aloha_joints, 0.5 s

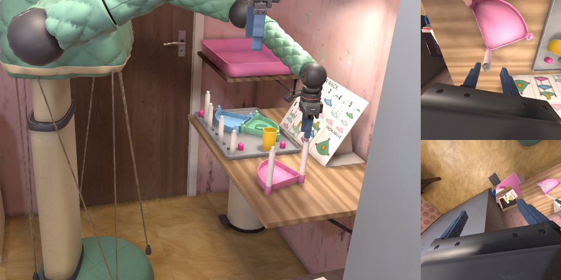R joints -59 85 86 103 93 -116 9, 524 -765 1462, 0 0 -100, 0 100 0, 110. L joints 76 4 -97 71 -101 78 -110, 815 -203 1001, 0 0 -100, -1 100 0, 44. Torso joints 914. Base. Camera 382 -1832 1712, 5 91 -42, 100 -3 5
[1.324, 0.074, -1.691, 1.240, -1.770, 1.357, -1.928, 0.40, -1.033, 1.485, 1.496, 1.792, 1.626, -2.026, 0.149, 1.00, 0.914, 0.000, 0.000, 0.000]

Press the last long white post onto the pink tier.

[1.356, 0.297, -1.697, 1.585, -1.784, 1.378, -1.811, 0.40, -1.033, 1.485, 1.496, 1.790, 1.625, -2.024, 0.147, 1.00, 0.914, 0.000, 0.000, 0.000]
